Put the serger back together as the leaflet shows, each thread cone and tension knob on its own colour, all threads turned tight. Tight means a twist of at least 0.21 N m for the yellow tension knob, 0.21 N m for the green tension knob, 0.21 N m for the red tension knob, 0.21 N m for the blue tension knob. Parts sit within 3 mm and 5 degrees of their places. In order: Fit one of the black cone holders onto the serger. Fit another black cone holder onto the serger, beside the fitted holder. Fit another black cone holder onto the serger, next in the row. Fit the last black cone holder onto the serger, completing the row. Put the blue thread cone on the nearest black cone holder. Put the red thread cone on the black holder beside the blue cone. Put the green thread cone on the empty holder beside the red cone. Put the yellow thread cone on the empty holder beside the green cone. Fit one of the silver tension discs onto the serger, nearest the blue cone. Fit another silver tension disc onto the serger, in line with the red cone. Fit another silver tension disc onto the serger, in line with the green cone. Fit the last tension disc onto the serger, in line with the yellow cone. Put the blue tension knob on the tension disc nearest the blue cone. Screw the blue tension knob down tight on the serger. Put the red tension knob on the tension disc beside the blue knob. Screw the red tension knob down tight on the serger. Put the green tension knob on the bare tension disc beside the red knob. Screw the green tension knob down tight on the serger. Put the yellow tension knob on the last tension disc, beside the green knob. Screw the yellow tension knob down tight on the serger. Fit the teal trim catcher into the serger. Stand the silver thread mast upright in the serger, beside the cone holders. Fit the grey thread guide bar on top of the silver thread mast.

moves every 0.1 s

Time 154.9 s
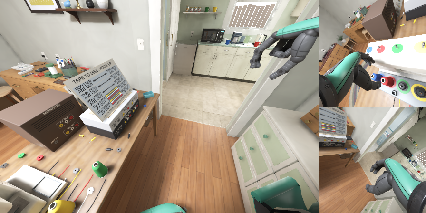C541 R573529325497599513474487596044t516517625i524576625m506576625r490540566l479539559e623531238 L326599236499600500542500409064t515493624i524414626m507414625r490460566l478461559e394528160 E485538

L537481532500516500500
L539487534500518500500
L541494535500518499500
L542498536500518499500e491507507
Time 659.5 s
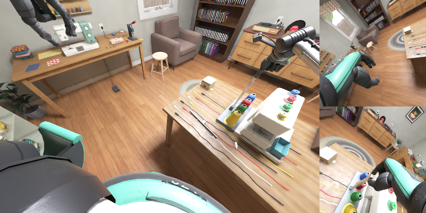C551 R622582367500600507578495563001t516535624i517558625m507545562r490543556l478541551e600546263 L429525334504599512466513407040t515481625i524426626m506426625r490460566l479460559e373535260 E520548

R500497500
hold
R500498500
hold
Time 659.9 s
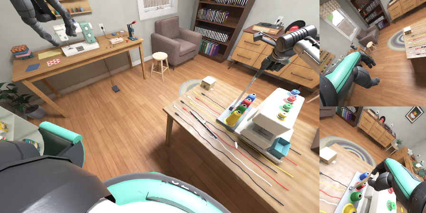C551 R622581367500600507578495563001t516535624i517558625m507545562r490543556l478541551e600546263 L429525334505599512466513407040t515481625i524426626m506426625r490460566l479460559e373535260 E520548

hold
hold
hold
hold
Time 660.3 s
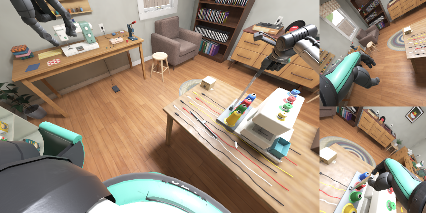C551 R622581367500600507578495563001t516535624i517558625m507545562r490543556l478541551e600546263 L429525334505599512466513407040t515481625i524426626m506426625r490460566l479460559e373535260 E520548

hold
R501500500
R501500501
hold
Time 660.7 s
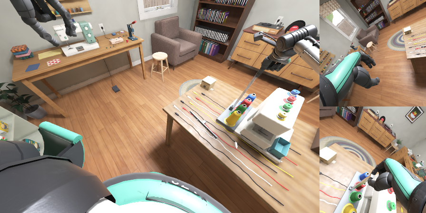C551 R622581367500600507578495563001t516535624i517558625m507545562r490543556l478541551e599546263 L429525334504599512466513407040t515481625i524426626m506426625r490460566l479460559e373535260 E520548

R501499502
hold
R501499501
R501500501
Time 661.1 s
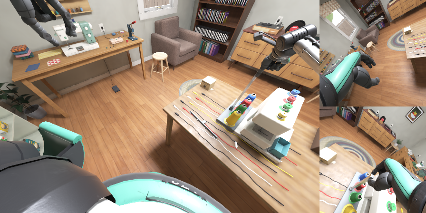C551 R622581368500600507578495563001t516535624i517558625m507545562r490543556l478541551e599545264 L429526334505599512466513407040t515481625i524426626m506426625r490460566l479460559e373535260 E520548

R501500501
R501499501
hold
hold
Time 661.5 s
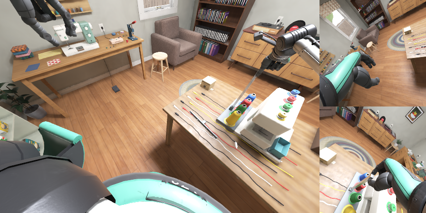C551 R623581368500600507578495563001t516535624i517558625m507545562r490543556l478541551e598545264 L429525334504599512466513407040t515481625i524426626m506426625r490460566l479460559e373535260 E520548

hold
hold
hold
hold
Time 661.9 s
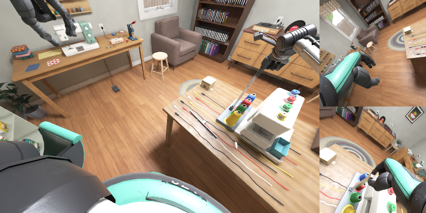C551 R623581368500600507578495563001t516535624i517558625m507545562r490543556l478541551e598545264 L429525334505599512466513407040t515481625i524426626m506426625r490460566l479460559e373535260 E520548

hold
hold
hold
R500502500
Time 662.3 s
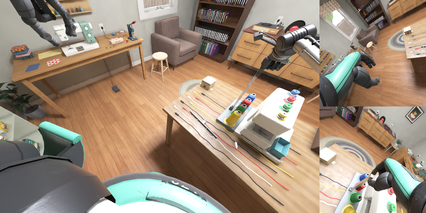C551 R623581368500600507578495563001t516535624i517558625m507545562r490543556l478541551e598545264 L429525334505599512466513407040t515481625i524426626m506426625r490460566l479460559e373535260 E520548

R500504500
R500505500
R500504500
hold
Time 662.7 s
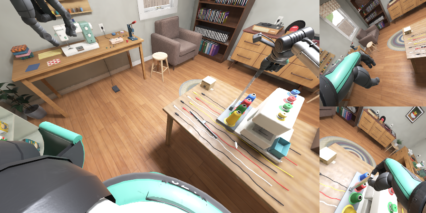C551 R623583368500600507578495563001t516535624i517558625m507545562r490543556l478541551e598546264 L429526334504599512466513407040t515481625i524426626m506426625r490460566l479460559e373535260 E520548

hold
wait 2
R500501499
R501503498
R501506497
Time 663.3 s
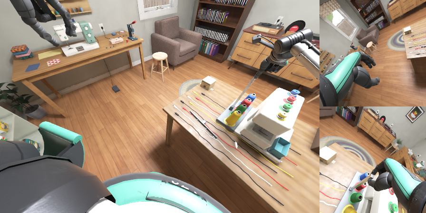C551 R623584368500600507578495563001t516535624i517558625m507545562r490543556l478541551e599547264 L429526334505599512466513407040t515481625i524426626m506426625r490460566l479460559e373535260 E520548

R501508496
R501509497
R501510499t502508498
R500511500
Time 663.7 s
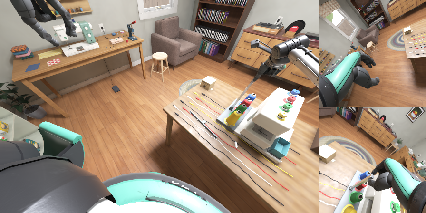C551 R623588367500600507578495563001t516535624i517558625m507545562r490543556l478541551e599549263 L429525334505599512466513407040t515481625i524426626m506426625r490460566l479460559e373535260 E520548

R500511500
R500507500
R500504500
hold
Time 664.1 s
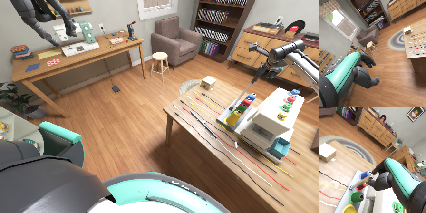C551 R623591367500600507578495563001t517535624i517558625m507545562r490543556l478541551e599550263 L429525334505599512466513407040t515481625i524426626m506426625r490460566l479460559e373535260 E520548

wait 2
Rt500506498i500494498
Rt500502499i500498499
Rt500499500i500501500
Rt500499500i500501500
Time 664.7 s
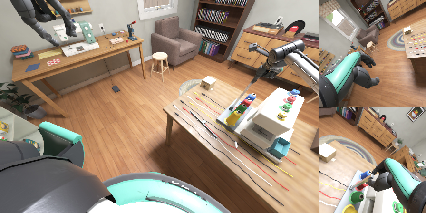C551 R623591367500600507578495563003t516534624i516559625m507545562r490543556l478541551e599550263 L429526334505599512466513407040t515481625i524426626m506426625r490460566l479460559e373535260 E520548

Rt500498500i500502500
Rt500497500i500502500
Rt500494500i500506500m500500502r500499501l500499501
Rt499491500i499509500r500499502l500499504
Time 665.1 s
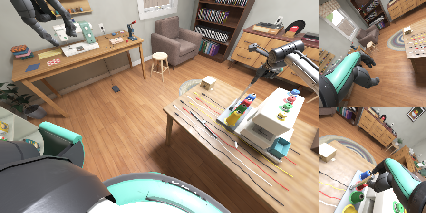C551 R623591367500600507578495563010t516530624i516563625m507545563r490542556l478541552e599550262 L429525334505599512466513407040t515481625i524426626m506426625r490460566l479460559e373535260 E520548

Ri499508500m500499507r500498506l500499503
Rm500500506r500499504l501499506
Rm500500506
Rm500499505r500498503l501499504
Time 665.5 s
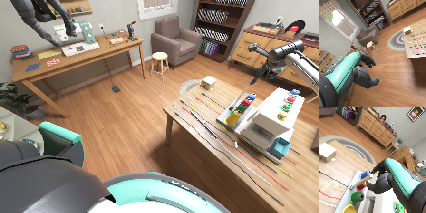C551 R623591367500600507578495563018t515524624i515570625m507545570r490541561l478539557e599550262 L429525334505599512466513407040t515481625i524426626m506426625r490460566l479460559e373535260 E520548

R500499500r500498503
R500493499m500499503r500499503
R500486499
R500477500r500501501
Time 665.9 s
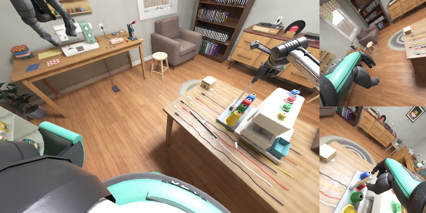C551 R623588367500600507578495563018t515524624i515570625m507543574r490539564l479539559e599549262 L429525334504599512466513407040t515481625i524426626m506426625r490460566l479460559e373535260 E520548

R499472500r500501501
R499474500r500501501
R500481500
R500490500r500500501
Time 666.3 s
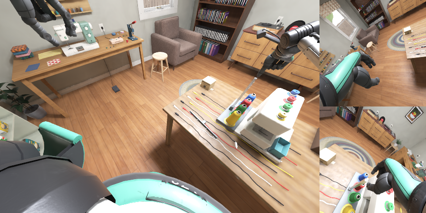C551 R623579367500600507578495563018t515524624i515570625m507543574r490540565l479539559e600545263 L429526334505599512466513407040t515481625i524426626m506426625r490460566l479460559e373535260 E520548

hold
hold
hold
R500495492500499500500
R499491482500498499500e518499482
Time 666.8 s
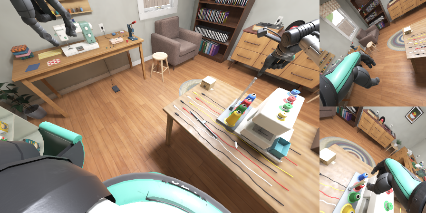C551 R623578367500600507578495563018t515524624i515570625m507543574r490540566l479539559e600545262 L429526334504599512466513407040t515481625i524426626m506426625r490460566l479460559e373535260 E520548

R499485469500496499500e526501470
R498480459500494499500e529502462
R497476452500493499500
R496475450500492499500
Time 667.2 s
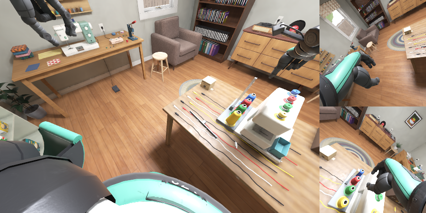C551 R622569350503600508572493569018t515524624i515570625m507543574r490540566l479539559e612545247 L429525334505599512466513407040t515481625i524426626m506426625r490460566l479460559e373535260 E520548

R496474449500492500500
R497473449499492500500
R497473448499492500500
R496474448499492499500
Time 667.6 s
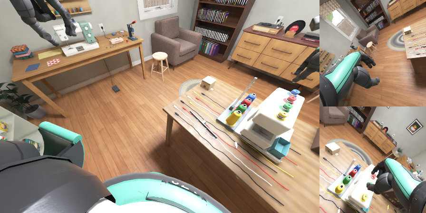C551 R621558329503600509564491577018t515524624i515570625m507543574r490540566l479539559e620543228 L429525334505599512466513407040t515481625i524426626m506426625r490460566l479460559e373535260 E520548

R496474448500492499500
R497474448500492500500
R497473448499492500500
R496473448499492499500
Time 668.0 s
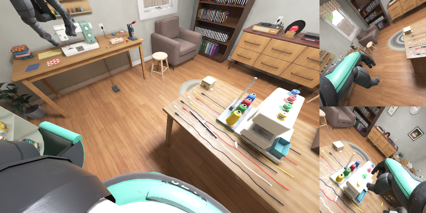C551 R619549310504599510556489582018t515524624i515570625m507543574r490540566l479539559e622535206 L429525334505599512466513407040t515481625i524426626m506426625r490460566l479460559e373535260 E520548

R496473449500492499500
R496473449500492500500
R496473448500492500500e477476442
R497473448501492500500e473485446
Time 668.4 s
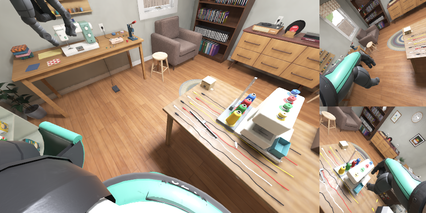C551 R618538289505599511546488588018t515524624i515570625m507543574r490540566l479539559e616524181 L429525334505599512466513407040t515481625i524426626m506426625r490460566l479460559e373535260 E520548

R497475450501493500500e472493453
R497477455500493500500e474497462
R498482465500494500500
R499487477500496500500
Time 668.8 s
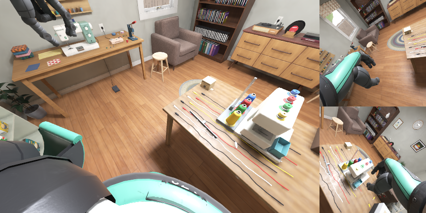C551 R616527268505599513536486592018t515524624i515570625m507543574r490540566l479539559e605522165 L429525334505599512466513407040t515481625i524426626m506426625r490460566l479460559e373535260 E520548

R500493488
hold
hold
hold
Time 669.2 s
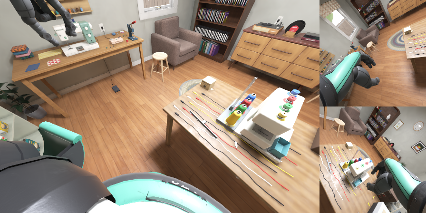C551 R616525265505599513535487593018t515524624i515570625m507543574r490540566l479539559e603523163 L429525334505599512466513407040t515481625i524426626m506426625r490460566l479460559e373535260 E520548

hold
Lt500503501i499495501m500504498
Lt500513501i497485501m499517487
Lt500523500i495477500m500529467
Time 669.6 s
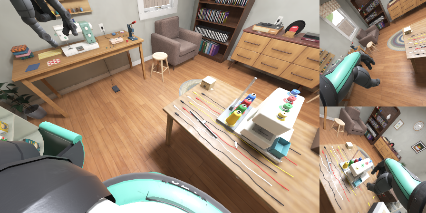C551 R616525265505599512535487593018t515524624i515570625m507543574r490540566l479539559e603523163 L429525334505599512466513407047t515489626i522416627m505438617r490460566l479460559e373535260 E520548

Lt500526498i494477498m501524459
Lt500519497i494483497m501512465
hold
Lm500500492
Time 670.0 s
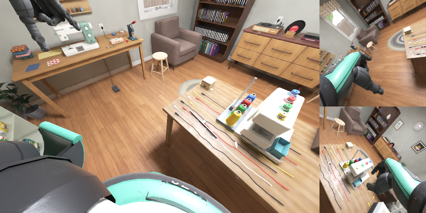C551 R616525265505599512535487593018t515524624i515570625m507543574r490540566l479539559e603523163 L429525334505599512466513407070t515511623i515395624m506457577r490460566l479460559e373535260 E520548

hold
hold
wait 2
L504494499500503501500t500491502i500503501
L510487499501506502500t500486501i500509501
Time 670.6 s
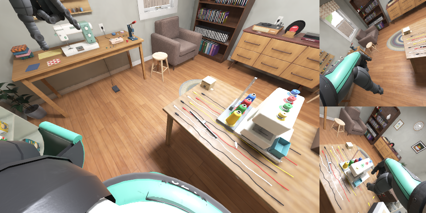C551 R616525265505599512535487593018t515524624i515570625m507543574r490540566l479539559e603523163 L430525334504599512464513407069t515510623i515396624m506456574r490460566l479460559e373534261 E520548

L517478498501511503500t500484501i500512501
L523470498501515504500t500488500i500512500
L527466498501517504500t500488500i500511500
L529466497502518505500t500487500i500511500
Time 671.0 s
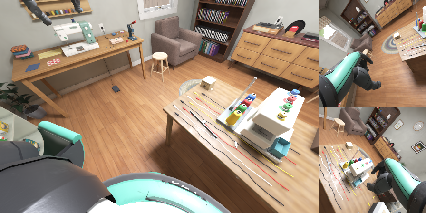C551 R616525265505599512535487593018t515524624i515570625m507543574r490540566l479539559e603523163 L440511333501599514444512418040t515490624i515414626m506457574r490460566l479460559e376528274 E520548

L529471497502519505500t500488500i500511500
L528477496502519504500t500497500i500510500
L528486496503519504500t500498500i500505500
L528494497504519504500t500499500i500503500
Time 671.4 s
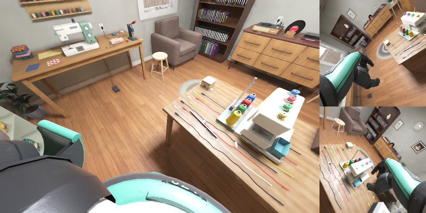C551 R616525265505599512535487593018t515524624i515570625m507543574r490540566l479539559e603523163 L451503332499599517425511435028t515483624i515424626m506457574r490460566l479460559e383522287 E520548

L528498497504519503500t500501500
L528499497504518503500t501494499i501509498m500500499r500500499
L528500497504518503500t500498500i500501500m500500501r500500501e510494512
L528501497504519503500t500494499i500505499m500500499r500500499e511493512
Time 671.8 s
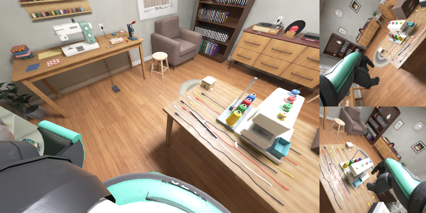C551 R616525265505599512535487593018t515524624i515570625m507543574r490540566l479539559e603523163 L464503331499597524408509461022t515479624i516428625m506457574r490460566l479460559e388519293 E520548

L527500497504519503500t499501501i499496501m500500501r500500501e512492512
L527500497504519503500t500502500
L528500497504518502500
L528500497505518501500t500501500
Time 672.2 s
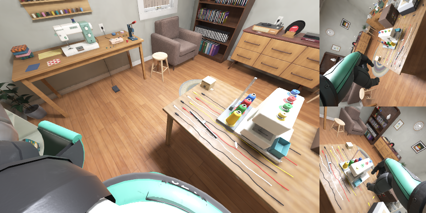C551 R616525265505599512535487593018t515524624i515570625m507543574r490540566l479539559e603523163 L474503330502596528401507485024t515481624i515426626m506457574r490460566l479460559e394517299 E520548

L527500497505519501500
L527500497505519500500
L527500497505519500500
L527501497505518501500
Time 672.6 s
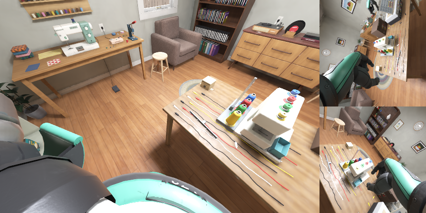C551 R616525265505599512535487593018t515524624i515570625m507543574r490540566l479539559e603523163 L488503329511593534402505517025t515481624i515425626m506457574r490460566l479460559e401516305 E520548

L526505497505517501500
L523511497504516500500
L519523498503513500500
L514536499503510500500e494513499
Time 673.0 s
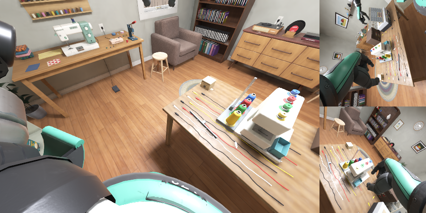C551 R616525265505599512535487593018t515524624i515570625m507543574r490540566l479539559e603523163 L497508328517592537407503536025t515481624i515425626m506457574r490460566l479460559e406517310 E520548

L510547500502507499500
L507553500502506499500
L507555500501505499500
L507555500501505499500
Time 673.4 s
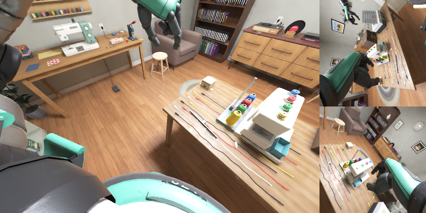C551 R616525265505599512535487593018t515524624i515570625m507543574r490540566l479539559e603523163 L501532328521590537411502545025t515481624i515425626m506457574r490460566l479460559e400526307 E520548

R500500500 L508555500501505499500
L508556500501505499500e490515492
L508556500502505500500
L507555500502505499500
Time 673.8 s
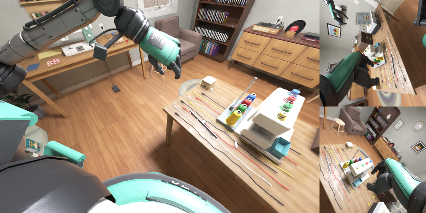C551 R616525265505599512535487593018t515524624i515570625m507543574r490540566l479539559e603523163 L505556327525589538415502552025t515481624i515425626m506457574r490460566l479460559e396533304 E520548

L507555499501505499500
L507556499501505499500
L508556500502505500500
L508555500502505500500e503515501
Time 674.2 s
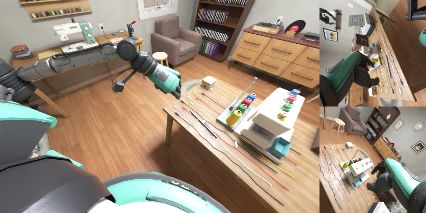C551 R616525265505599512535487593018t515524624i515570625m507543574r490540566l479539559e603523163 L507577327528589537418502557025t515481624i515425626m506457574r490460566l479460559e396541303 E520548

L507555500501505499500e505516501
L507555500501505499500e507517502
L507556499502505499500e510519503
L508555499502505499500
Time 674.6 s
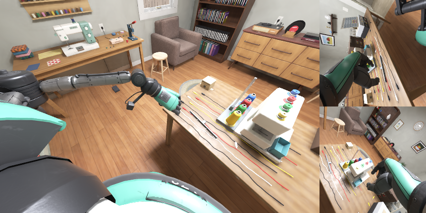C551 R616525265505599512535487593018t515524624i515570625m507543574r490540566l479539559e603523163 L511603326532587537423501564025t515481624i515425626m506457574r490460566l479460559e399548304 E520548

L507553499502505500500
L507548500501505500500
L505537500501504500500
L503525499
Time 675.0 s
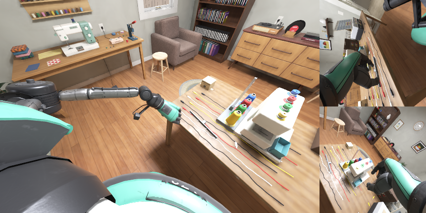C551 R616525265505599512535487593018t515524624i515570625m507543574r490540566l479539559e603523163 L514622326534587536428500569025t515481624i515425626m506457574r490460566l479460559e404557305 E520548

L501512499501501499500
hold
L500499500500500500500
hold
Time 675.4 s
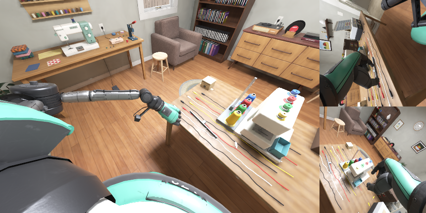C551 R616525265505599512535487593018t515524624i515570625m507543574r490540566l479539559e603523163 L514624326535587536428500569025t515481624i515425626m506457574r490460566l479460559e405558305 E520548

hold
hold
B505498495
B512495488
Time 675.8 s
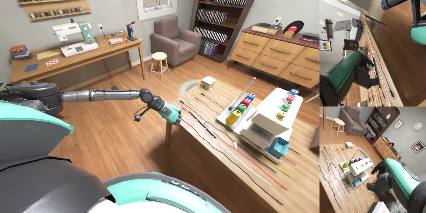C551 R616525265505599513535486593018t515524624i515570625m507543574r490540566l479539559e604523164 L514623326535586536428500569025t515481624i515425626m506457574r490460566l479460559e405558305 E520548

B521492480
B528489473
B535486466
B538484462
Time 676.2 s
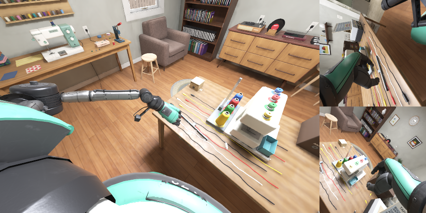C551 R616525265505599512535487593018t515524624i515570625m507543574r490540566l479539559e603523162 L514624326535587536428500569025t515481624i515425626m506457574r490460566l479460559e403558302 E520548

B540484460
B540484460
B538484462
B533486467
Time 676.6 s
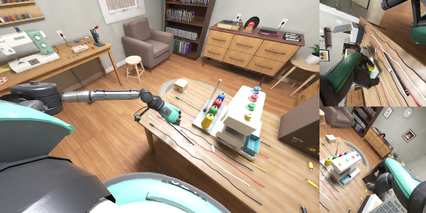C551 R616525265505599512535487593018t515524624i515570625m507543574r490540566l479539559e603523162 L514624326535587536428500569025t515481624i515425626m506457574r490460566l479460559e403558302 E520548

B527489473
B520492480
B512496489
hold
